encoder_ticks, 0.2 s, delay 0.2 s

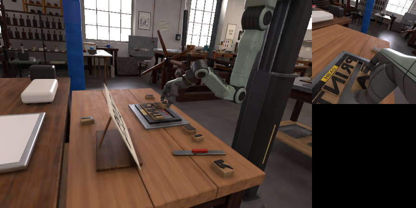R joints -15 0 123 -42 -103 88, 529 -23 79, 36 2 -93, 12 -99 2, 36, tips 19 19 148, 20 95 150, 8 53 76, -13 51 67. Torso joints 683. Base. Camera 860 877 403, -28 -90 -34, -96 27 8
1873,2047,3444,1566,874,3052,36,19,19,148,20,95,150,8,53,76,-13,51,67,683,0,0,2048

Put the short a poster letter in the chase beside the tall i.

1874,2050,3435,1568,873,3050,20,21,39,145,22,76,147,8,54,76,-13,51,67,683,0,0,2048
